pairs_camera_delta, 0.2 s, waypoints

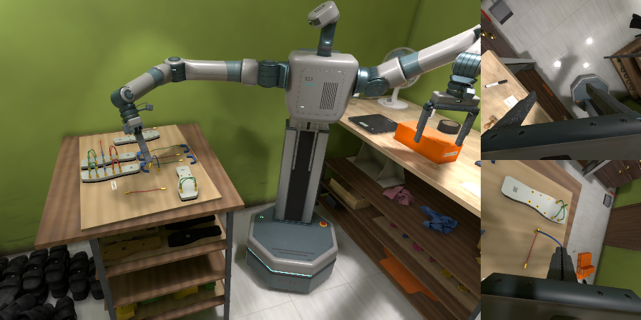R -365 -1 1244, 34 93 14, 41 -2 -91, 3. L 690 -69 1091, -4 86 51, -99 -10 8, 128. Base. Camera 833, 4 -86 -51

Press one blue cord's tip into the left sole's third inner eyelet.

R: position x=+56 y=-16 z=+39 rotation rx=-1.3 ry=+2.5 rz=-9.4 grip=-3 | L: position x=+0 y=+1 z=-1 | base forward=+0 left=+0 turn_left=+0.0
